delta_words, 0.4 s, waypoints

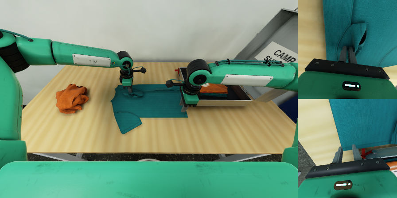R 174 418 296, 0 100 0, 0 0 100, 31. L -118 458 448, 0 100 0, 1 0 -100, 8. Base. Head 0 50. Camera 481, 0 77 64, 100 0 0

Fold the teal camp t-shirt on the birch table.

R right 0 L left 5 down 1 near 67 tipaway 0 open 1 B500500500
